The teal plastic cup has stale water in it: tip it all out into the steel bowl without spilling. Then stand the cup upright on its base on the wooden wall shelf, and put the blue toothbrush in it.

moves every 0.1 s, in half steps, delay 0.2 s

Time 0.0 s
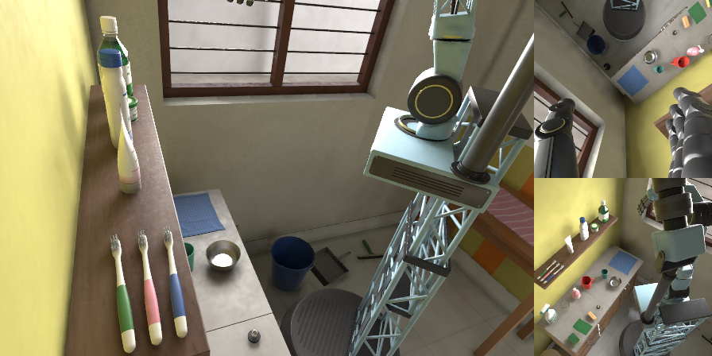C535 R495530526500600500459500409152t500408676i530590678m500590678r470590678e602449483

hold
R498508498500502500500t500503500i500497500m500497500r500497500
R492520492500508502500t500507500i500493500m500493500r500493500
R480546483500516504500t500510500i500490500m500490500r500490500
R469570471500524506500t500510499i500490499m500490499r500490499
R463594461500530506500t500509499i500490499m500490499r500490499
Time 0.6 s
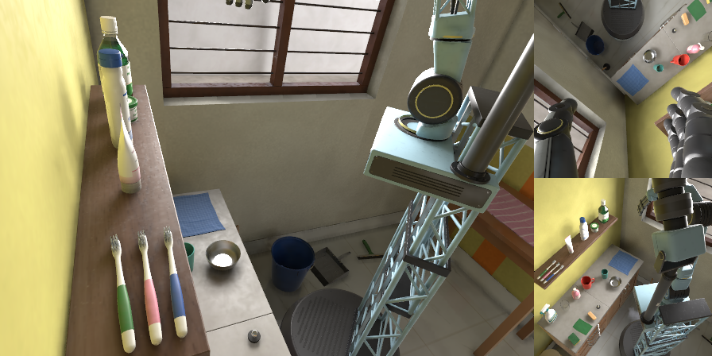C535 R493534525499600500454500411145t500414677i530583679m500583679r470583679e601449483

R459606457500536508500t500507500i500490500m500490500r500490500
R463614453500540510500t500507500i500490500m500490500r500490500
R467616451498542512500t500507500i500489500m500489500r500489500
R473618449498542512500t500507500i500489500m500489500r500489500
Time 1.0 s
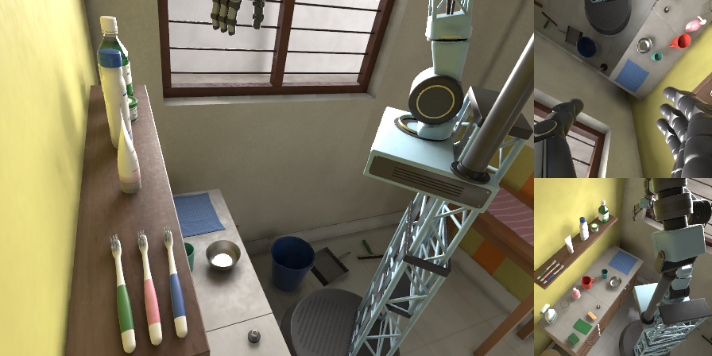C535 R485556516495600502433498426123t500424676i530570678m500570678r470570678e594451484

R477620451496542514500t500508499i500495500m500495500r500495500
R483624452496544514500t500508499i500495500m500495500r500495500
R489624454496546514500t500509500i500496500m500496500r500496500
R493624456494546514500t500501500i500499500m500499500r500499500
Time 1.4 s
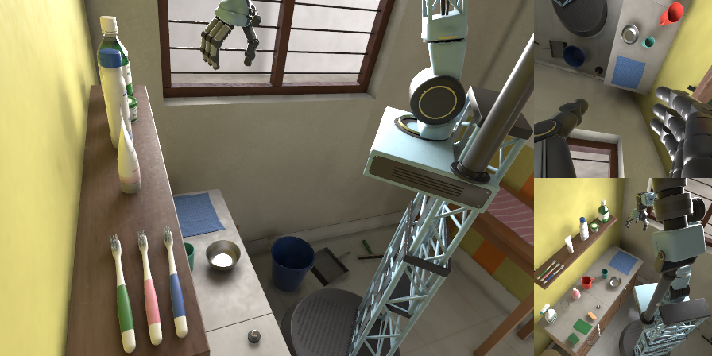C535 R480580506487599503414490449104t500433676i530561678m500561678r470561678e586453483

R495626460492546516500t500505501i500495500m500495500r500495500
R499628464493544518500t500499500i500498500m500498500r500498500
R503630468491544518500t500504500
R503628470487544520500t500504500i500498500m500498500r500498500
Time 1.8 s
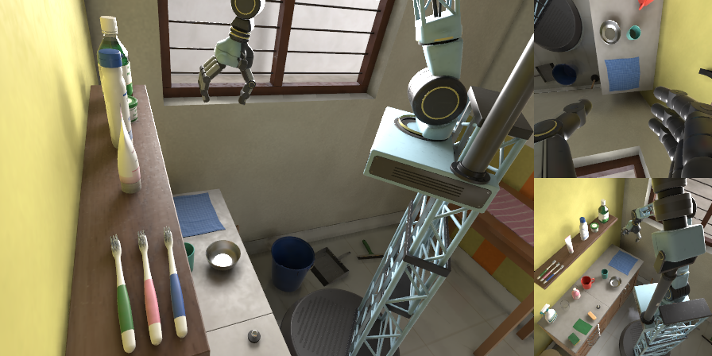C535 R479606498479598504404480480096t500437676i530556678m500556678r470556678e575458481

R501630472485544520500t500514500i500493500m500493500r500493500
R499622476481540521500t500501500i500501500m500501500r500501500
R497608478481534519500t500500499r500502500
R497596480479530519500i500504500m500504500r500504500
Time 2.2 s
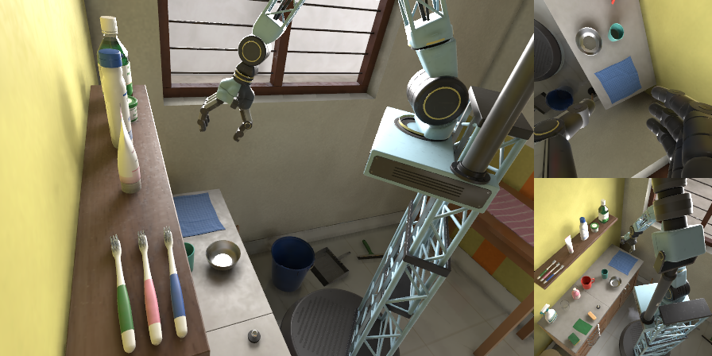C535 R479632492467594502406467512085t500445676i530553678m500553678r470553678e559467484

R495594476477528519500e439574600
R489596472473526519500t500499500e435588600
R485598466469524519500e433598592
R485598466466522517500e436608586
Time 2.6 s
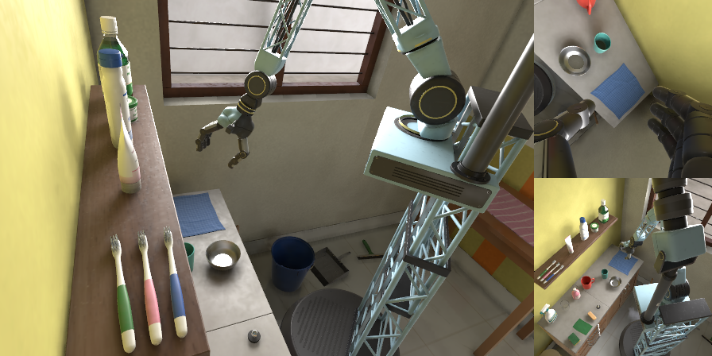C535 R477652487456590496416460536092t500442676i530556678m500556678r470556678e545482500

R487594466464522517500e438614576
R487592462462520517500e440618564
R485594462462518515500e439624550
R487596460462516515500e441630536
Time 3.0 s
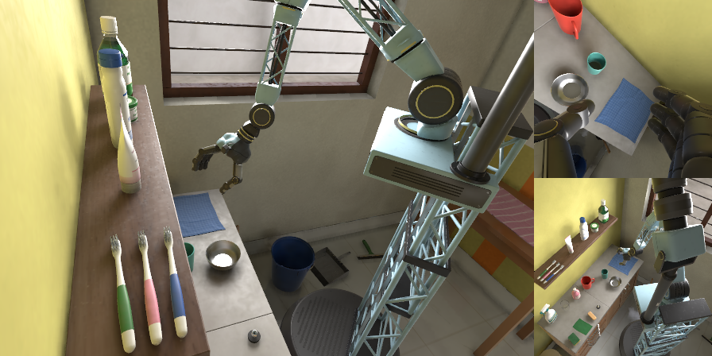C535 R474672479445582483427463558092t500441676i530556678m500556678r470556678e532503514

R491594460462516515500e443632522
R495594460462516513500e446634508
R499594460462514513500e448636493
R507594460460512511500e451638481
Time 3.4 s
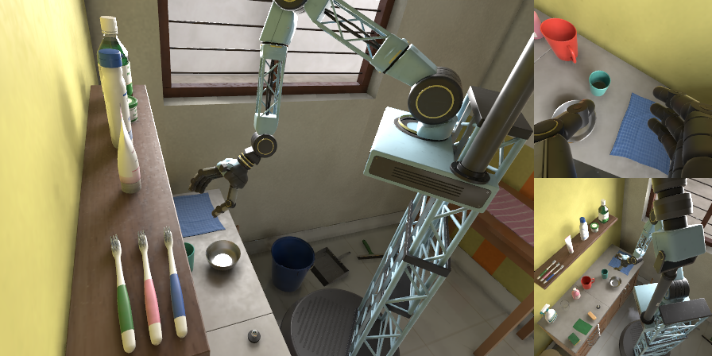C535 R472691471436570470438475574092t500441676i530556678m500556678r470556678e520529518

R513592462460512511500e457638473
R515584466464512509500e476636495
R517574470470510509500e495628520
R513548482478508507500
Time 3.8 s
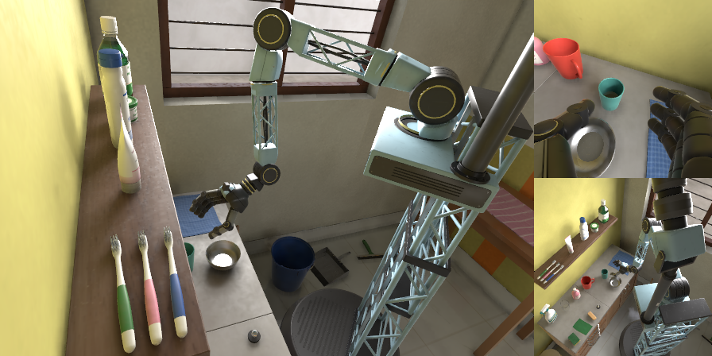C535 R473709462429557458445492583092t500441676i530556678m500556678r470556678e512557514

R510528490488504504500
hold
R500504498498500500500
hold
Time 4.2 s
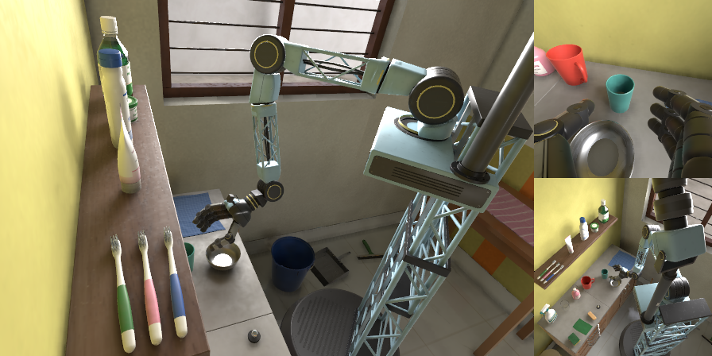C535 R475716459426550455448500586092t500441676i530556678m500556678r470556678e513570518

hold
R496506496
R488514490
R476530483
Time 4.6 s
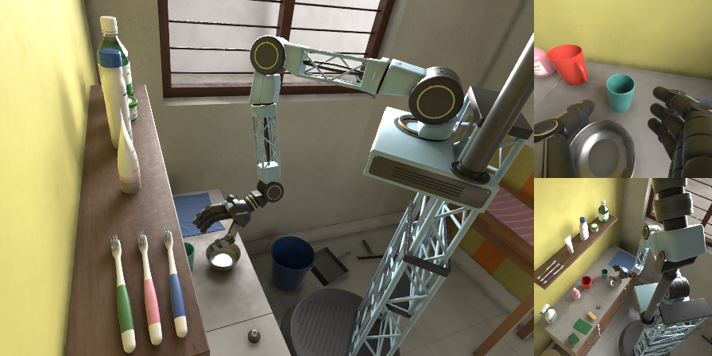C535 R475716459426550455448500586092t500441676i530556678m500556678r470556678e513570518

R465542477
R457550471
R455552469
R457546471
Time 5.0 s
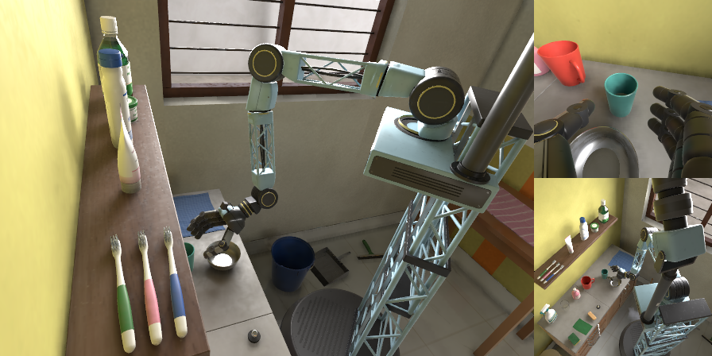C535 R468724454426550455448500585092t500441676i530556678m500556678r470556678e512578514

R461538475
R467526481
R476518487
R486510494
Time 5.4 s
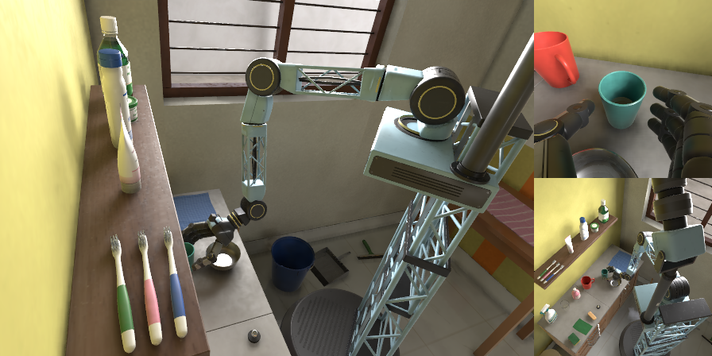C535 R460733449426550455448500585092t500441676i530556678m500556678r470556678e511586509

R496506496
R498500500
Re496498488
hold
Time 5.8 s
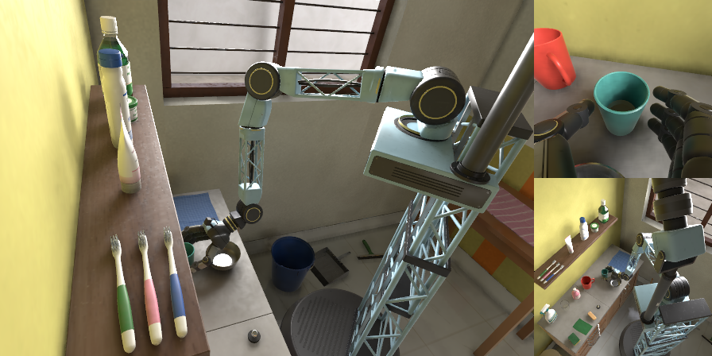C535 R458734448426550455448500585092t500441676i530556678m500556678r470556678e511588508

hold
Rt500502500i500498500m500498500r500498500
Rt500505500i500495500m500495500r500495500
hold
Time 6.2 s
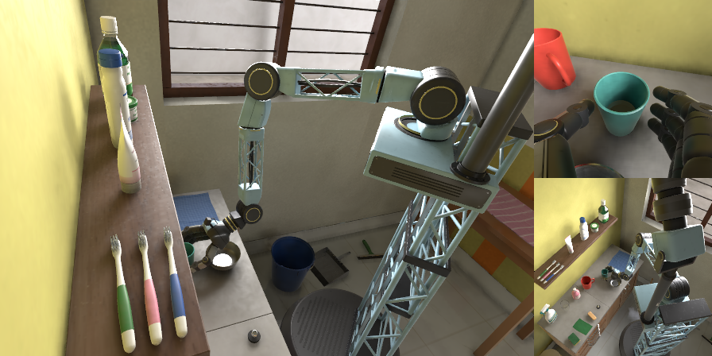C535 R458734448426550455448500585092t500441676i530556678m500556678r470556678e510587507

Rt500505500i500495500m500495500r500495500
Rt500505500i500495500m500495500r500495500
Rt500505500i500495500m500495500r500495500
Rt500505500i500495500m500495500r500495500
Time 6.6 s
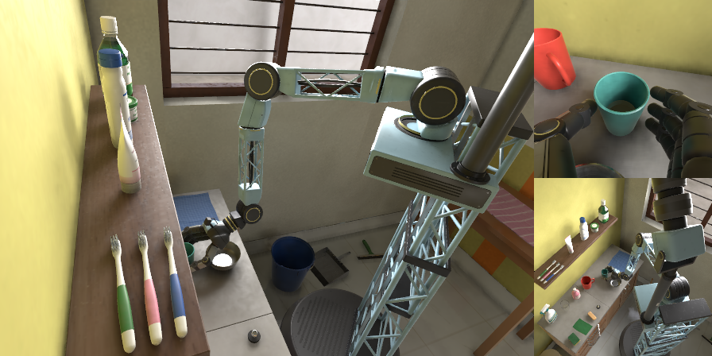C535 R458734448426550455448500585081t500446676i530550678m500550678r470550678e510587507

Rt500505500i500495500m500495500r500495500
Rt500505500i500495500m500495500r500495500
Rt500505500i500495500m500495500r500495500
Rt500505500i500495500m500495500r500495500
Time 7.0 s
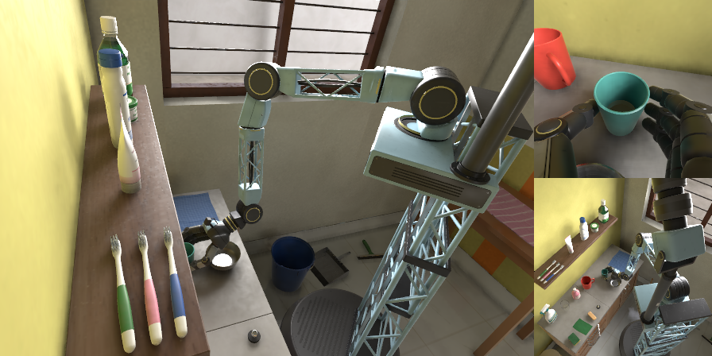C535 R458734448426550455448500585070t500452676i530545678m500545678r470544678e510587507

Rt500505500i500495500m500495500r500495500
Rt500499500i500495500m500499500r500495500
Rt500499500i500501500m500501500r500495500
Ri500501500r500495500
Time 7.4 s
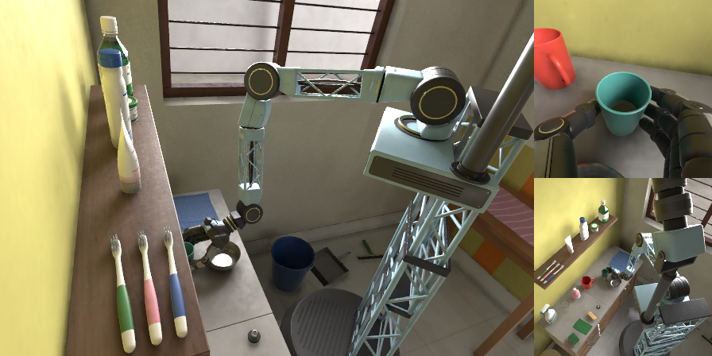C535 R458734448426550455448500586064t500454676i530540678m500542678r470539678e510587507

Ri500499500m500499500r500500499
Rt500505500i500497500m500497500r500499500
Rt500510498i500494499m500495499r500496499
Rt500513498i500493499m500494499r500494499
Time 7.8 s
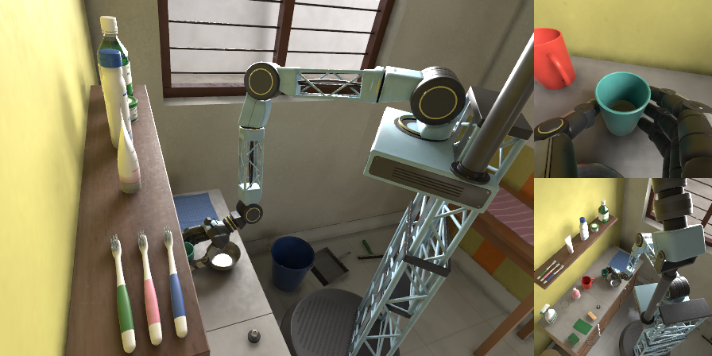C535 R458734448426550455448500585065t500453676i530540678m500541678r470538678e510587507

Rm500494499
Rt500512498i500493499m500493499r500493499
hold
hold
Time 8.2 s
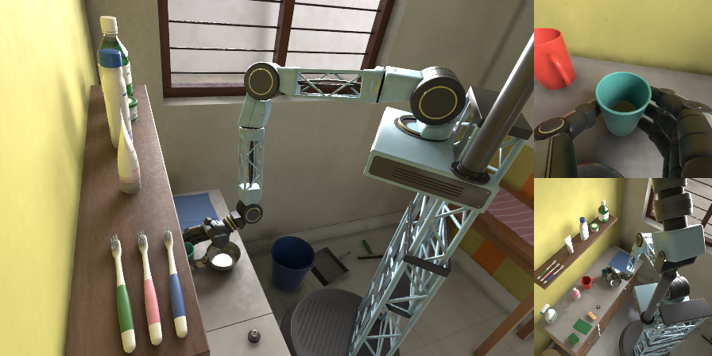C535 R458734448426550455448500585062t500455676i530539678m500541678r470537678e510587507

R500494500i500493499
R502488500
R502474502
R506460506
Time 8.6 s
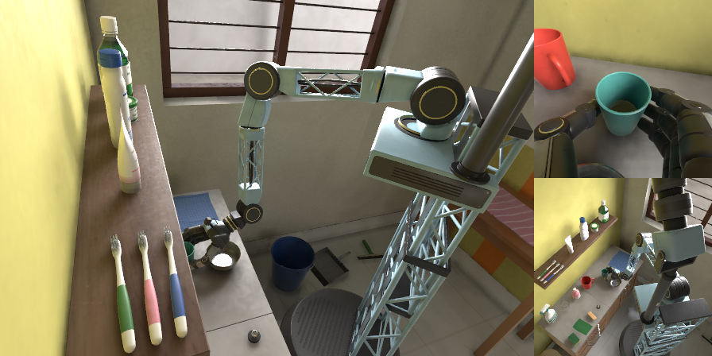C535 R458733448426550455448500586062t500455676i530539678m500541678r470537678e510586507

R512444514502498502500
R519438523504498502500
R529444539508494506500
R539456551512490510500
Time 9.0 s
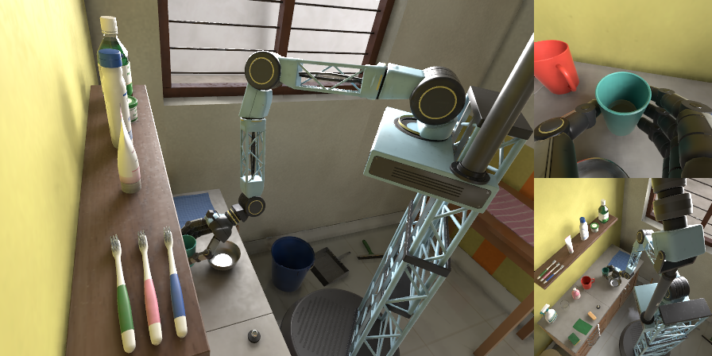C535 R461723450426550455448498585062t500455676i530539678m500541678r470537678e510576510

R550470561518486513500
R552482565520486515500e504478512
R552492563522484515500e504492510
R546498557522484515500e504496512
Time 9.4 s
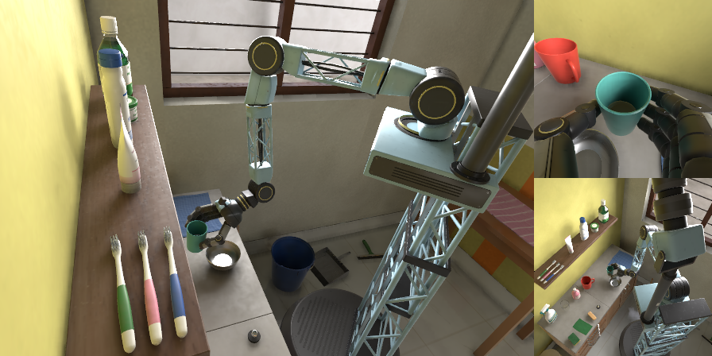C535 R470716462425549455442484580062t500455676i530539678m500541678r470536678e511568514

R539502547520486513500e502502506
R531502537516490512500e502506506
R519502521510494508500
R508500514506496504500
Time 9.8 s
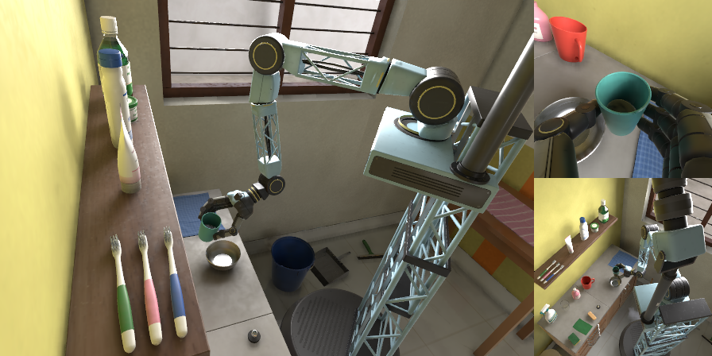C535 R478716472425549455436467570062t500455676i530539678m500541678r470536678e512568515

hold
hold
hold
hold
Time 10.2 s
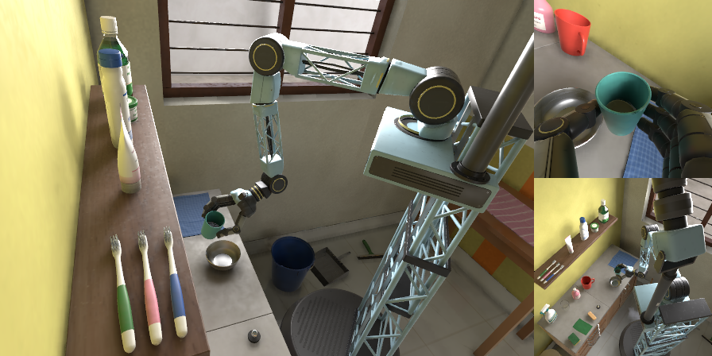C535 R479716474425549455436464568062t500455676i530539678m500541678r470536678e512569516

R500504500502498502500
R500510500508496506500
R500520498514492510500
R498526498520488513500
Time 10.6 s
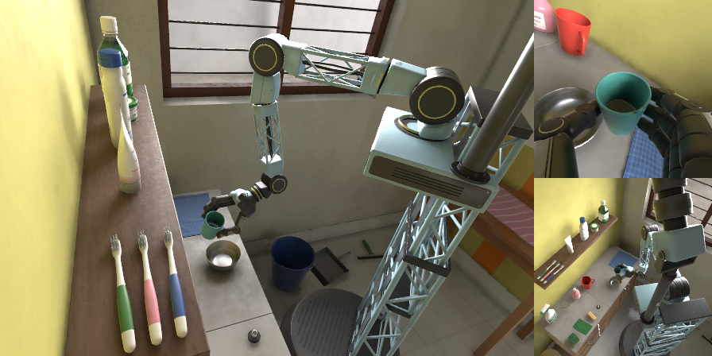C535 R479717474425548455435462566062t500455676i530539678m500541678r470536678e512570515

R496526496524484517500
R496518496527484519500
R496508496527484519500
R498500494526484517500
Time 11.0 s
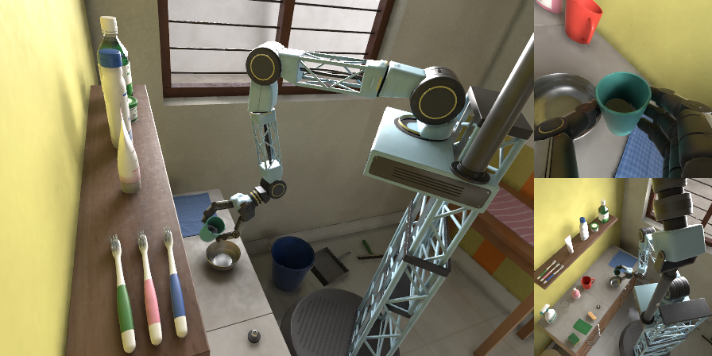C535 R478721474424547454435444551062t500455676i530539678m500540678r470536678e510575509

R496494494524486517500
R496494494522488515500
R498496496520488515500e491502468
R496494494520488515500
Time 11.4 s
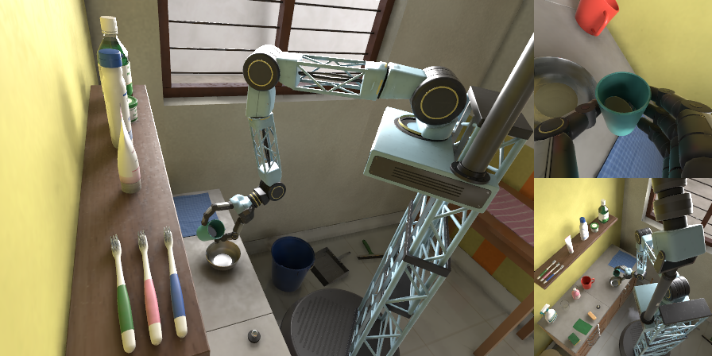C535 R477721473424545454438429533062t500455676i530539678m500540678r470536678e508576503

R498494494520488513500
R498494494518490513500
R498494496518490515500
R500496496520488515500
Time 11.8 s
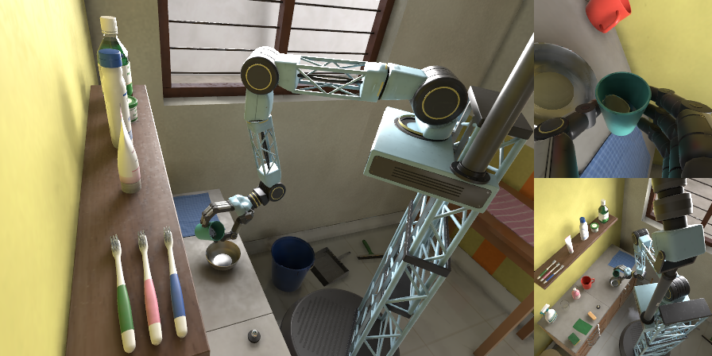C535 R476720471423544454443419517062t500455676i530539678m500540678r470536678e506577497

R500496494520488515500
R500496492518490513500
R502498492518490515500
R502498494520490515500
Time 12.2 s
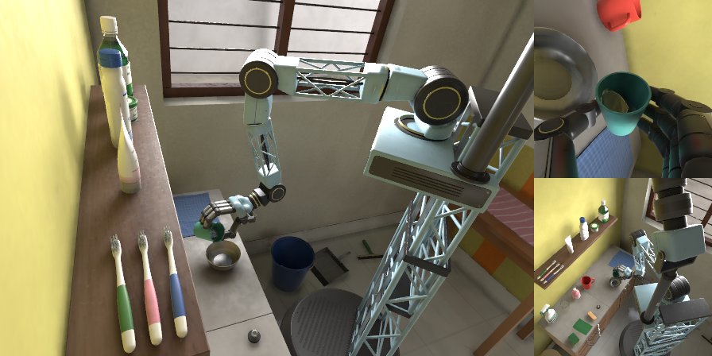C535 R476719470422542453452412501062t500455676i530539678m500540678r470536678e505578491

R504500494520490515500
R502498490518490515500e495508464
R504500490518490515500
R504500492520490515500
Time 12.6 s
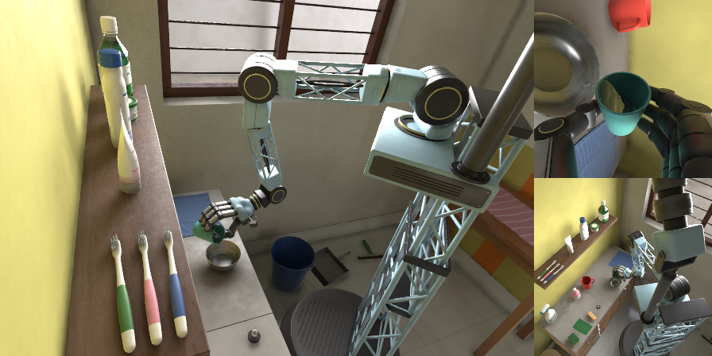C535 R477719469422540453462409485062t500455676i530539678m500540678r470536678e505580485

R506500492520490515500
R508498490520490515500
R510500490520492515500
R510500490520492515500
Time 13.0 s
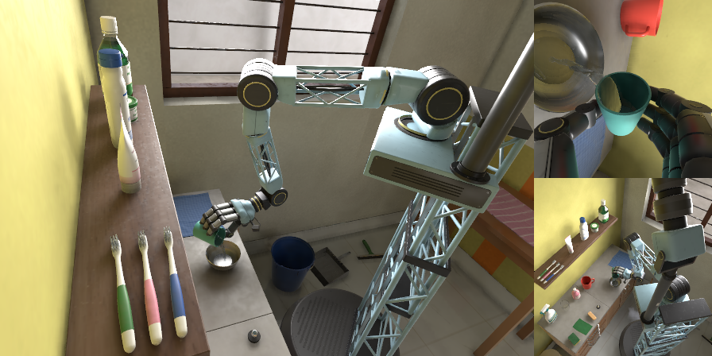C535 R477719467421538452474408469062t500455676i530539678m500540678r470536678e504582479

R512500490520490515500
R512498490522490517500
R514496488525488519500
R514492486527488521500
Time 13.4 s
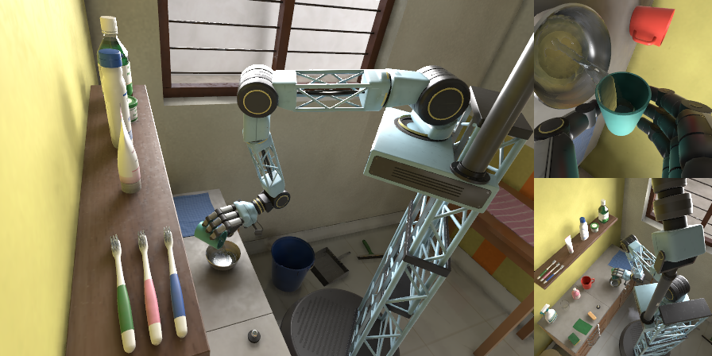C535 R480718465420536452488412454062t500455676i530539678m500540678r470536678e504585472

R514490488527488523500
R514492488527488521500
R512494490525490519500
R508494492518492515500
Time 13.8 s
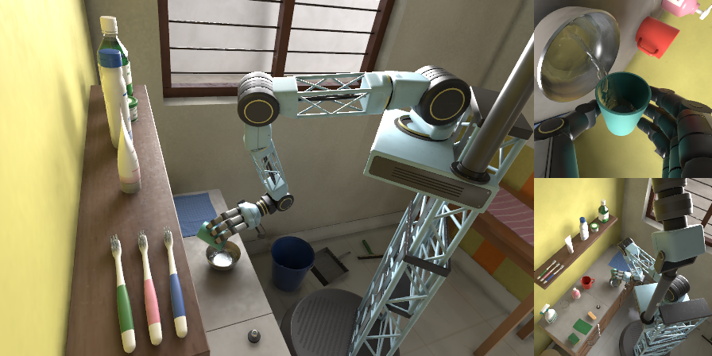C535 R482717462419533451506422438062t500455676i530539678m500540678r470536678e505588464

R504498496512496510500
R502498498506498506500
hold
hold
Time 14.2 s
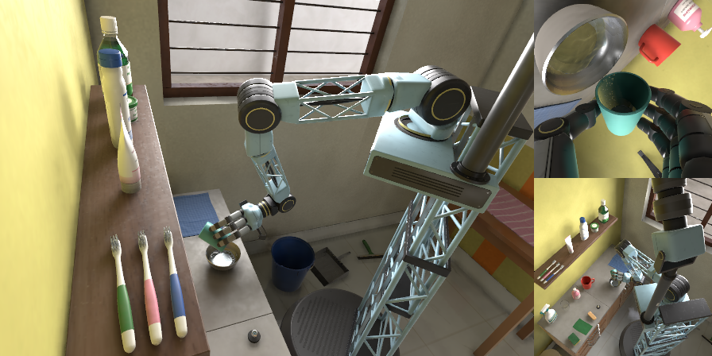C535 R483716461419531451515429431062t500455676i530539678m500540678r470536678e505590460

hold
hold
hold
hold
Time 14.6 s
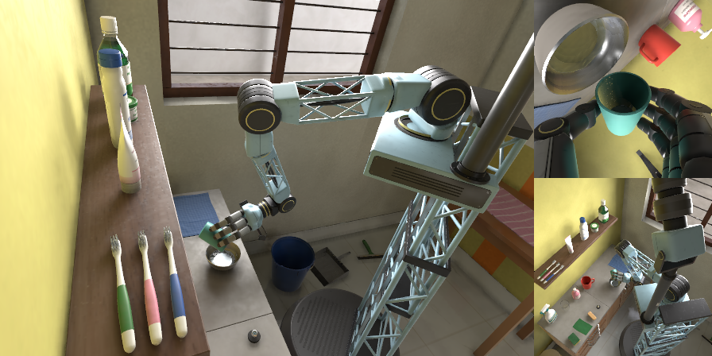C535 R483716461419531451515429431062t500455676i530539678m500540678r470536678e505590460

hold
hold
hold
hold
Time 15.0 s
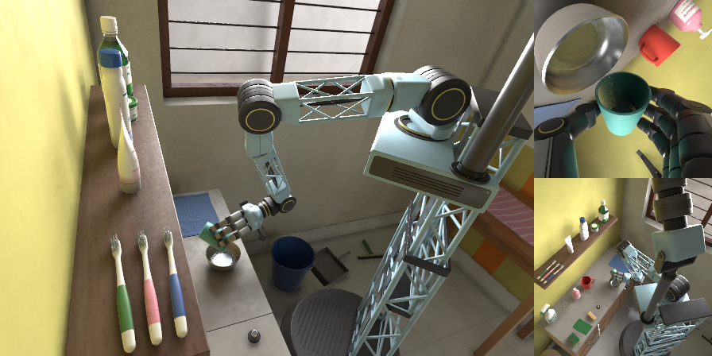C535 R483716461419531451515429431062t500455676i530539678m500540678r470536678e505590460

hold
hold
hold
hold
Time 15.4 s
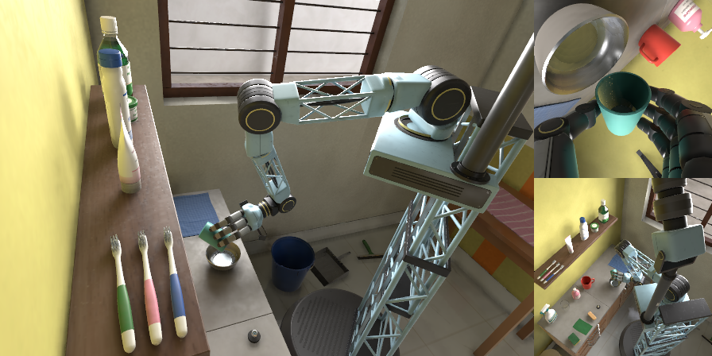C535 R483716461419531451515429431062t500455676i530539678m500540678r470536678e505590460

hold
hold
R498498502496502496500
R496494506488504490500
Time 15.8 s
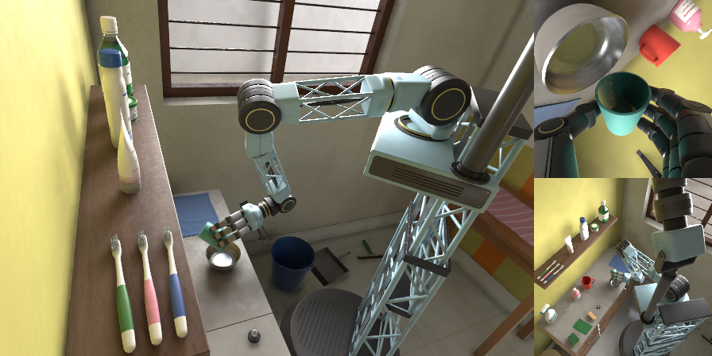C535 R483716461419531451515429431062t500455676i530539678m500540678r470536678e505590460

R490488510478508485500
R486482514469514477500
R482476517463516471500e493448546
R480470517459518467500
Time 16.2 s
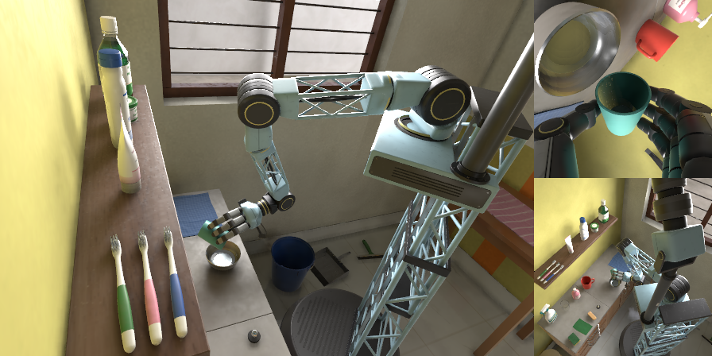C535 R482714462419533452502419441062t500455676i530539678m500540678r470536678e504585466

R480468509459518465500
R480466495459520465500
R483466468461518465500
R484466442465518465500
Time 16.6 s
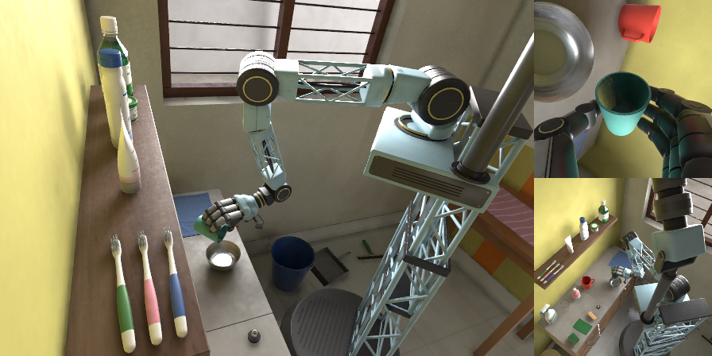C535 R478708464421539453474409468062t500455676i530539678m500540678r470536678e504572476

R488466420467518463500e504420486
R493464410467520463500
R497460404469522463500
R501454404469522465500
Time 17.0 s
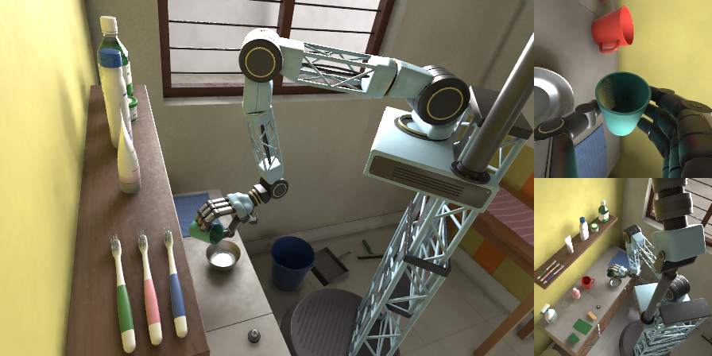C535 R475702449425547454448414496062t500455676i530539678m500540678r470536678e504556476

R505446400471524465500
R509438398471526467500e519416475
R511428396473526469500e523414469
R515422400475526473500e525414471
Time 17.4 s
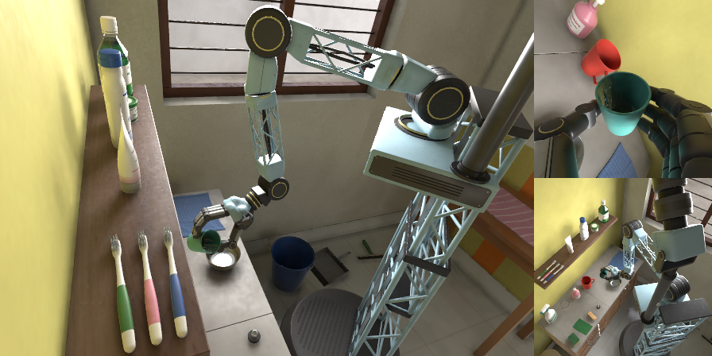C535 R476692429429556456431432524062t500455676i530539678m500540678r470536678e507540472

R515412406477528479500e529414467
R517408409478528483500e533416463
R518402415480526489500
R518396421482524493500
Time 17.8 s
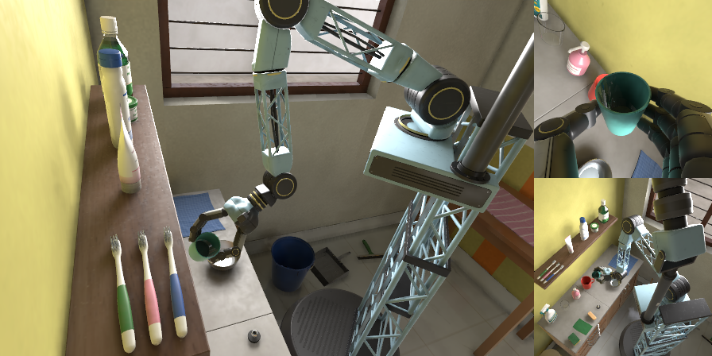C535 R480675409430560461429450549062t500455676i530539678m500540678r470536678e513522465

R518392429484524496500
R518388433484524498500
R520386439486522502500
R518384445486522504500
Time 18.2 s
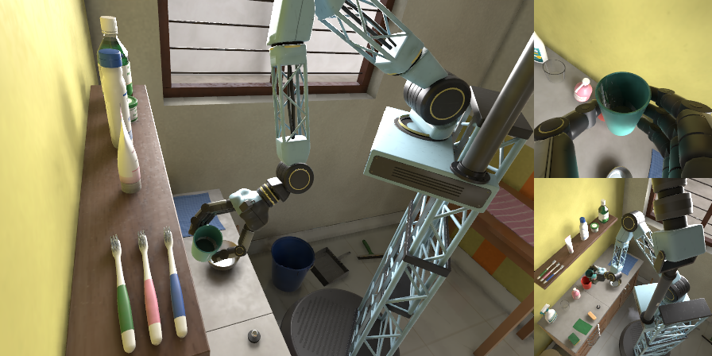C535 R484653394426559466437460567062t500455676i530539678m500540678r470536678e523504458

R521382451486520506500e571416464
R521380457486522506500
R523378461486522508500
R525378465486522508500
